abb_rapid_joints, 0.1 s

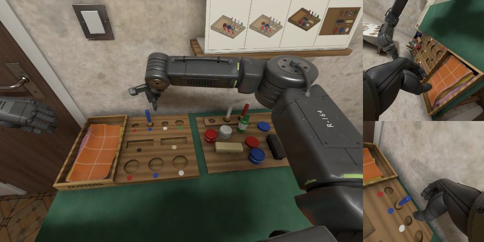R joints 98 21 -95 92 65 -69 64, 583 6 940, 0 0 -100, 97 23 0, 41, tips 13 13 105, 18 66 105, 3 65 105, -10 66 102, -23 68 92. L joints 94 78 -78 105 123 -77 -72, 455 300 1001, 28 -2 -96, 9 100 0, 19, tips 16 -28 105, 18 -60 105, 3 -60 105, -10 -61 102, -23 -62 92. Torso joints 626. Base. Head -12 46. Camera 133 -14 1298, 68 -14 -72, -20 -98 0
T_ROB_R: MoveAbsJ [97.9,21.4,-94.6,92.1,64.7,-69.2,63.7], vmax, fine, tool0;
T_ROB_R: g_MoveTo 40.6;
T_ROB_R: Set_thumb [12.9,12.6,105.0];
T_ROB_R: Set_index [17.5,66.0,105.1];
T_ROB_R: Set_middle [3.1,65.5,105.4];
T_ROB_R: Set_ring [-10.4,65.8,102.5];
T_ROB_R: Set_little [-22.8,67.9,92.3];
T_ROB_L: MoveAbsJ [94.1,77.7,-78.2,105.1,123.4,-76.9,-72.1], vmax, fine, tool0;
T_ROB_L: g_MoveTo 19.0;
T_ROB_L: Set_thumb [15.7,-28.3,104.9];
T_ROB_L: Set_index [17.9,-59.8,105.4];
T_ROB_L: Set_middle [3.3,-59.9,105.1];
T_ROB_L: Set_ring [-10.4,-60.6,101.9];
T_ROB_L: Set_little [-23.0,-62.1,92.0];
Set_torso [626.4];
Set_base [0.0,0.0,0.0];
Set_head [-11.6,45.9];

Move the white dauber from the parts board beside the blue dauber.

T_ROB_R: MoveAbsJ [99.3,28.6,-96.0,97.8,65.0,-69.3,64.9], vmax, fine, tool0;
T_ROB_R: g_MoveTo 40.5;
T_ROB_R: Set_thumb [12.9,13.1,105.0];
T_ROB_R: Set_index [17.5,66.5,105.5];
T_ROB_R: Set_middle [3.2,65.3,105.4];
T_ROB_R: Set_ring [-10.4,65.9,102.5];
T_ROB_R: Set_little [-22.7,68.1,92.2];
T_ROB_L: MoveAbsJ [94.0,77.7,-78.3,105.1,123.3,-76.9,-72.2], vmax, fine, tool0;
T_ROB_L: g_MoveTo 18.4;
T_ROB_L: Set_thumb [15.8,-28.3,104.9];
T_ROB_L: Set_index [17.7,-59.6,105.6];
T_ROB_L: Set_middle [3.3,-59.7,105.3];
T_ROB_L: Set_little [-23.0,-62.2,92.0];
Set_base [-0.1,0.0,0.0];
